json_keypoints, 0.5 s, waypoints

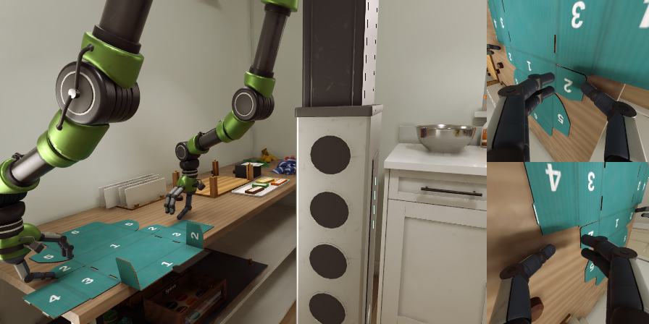R 497 -197 32, 5 64 -76, 6 76 64, 38, tips 0 -28 145, 12 28 147, -12 28 147. L 528 215 32, -4 -64 -77, 6 77 -64, 39, tips 0 28 145, 12 -28 147, -12 -28 147. Base. Camera -219 609 407, 46 -87 -18, -88 -47 -3
{"right": {"points": [491.7, -274.6, 123.5, 495.7, -219.7, 13.0, 498.9, -175.3, 50.6], "thumb": [0.0, -27.6, 145.2], "index": [11.5, 27.8, 146.8], "middle": [-11.5, 27.8, 146.5]}, "left": {"points": [532.7, 291.3, 124.5, 529.4, 237.2, 13.4, 526.2, 191.9, 51.3], "thumb": [0.0, 28.4, 145.3], "index": [11.5, -27.9, 146.6], "middle": [-11.5, -27.9, 146.6]}, "base": [0.0, 0.0, 0.000]}

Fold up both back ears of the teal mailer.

{"right": {"points": [491.8, -273.9, 122.8, 495.6, -220.7, 10.8, 499.1, -172.7, 51.4], "thumb": [0.0, -32.6, 146.2], "index": [11.5, 28.5, 146.6], "middle": [-11.5, 27.3, 146.2]}, "left": {"points": [529.0, 253.1, 122.6, 525.7, 200.6, 10.1, 522.1, 151.7, 51.3], "thumb": [0.0, 33.5, 146.4], "index": [11.5, -28.0, 147.2], "middle": [-11.5, -28.0, 147.2]}}
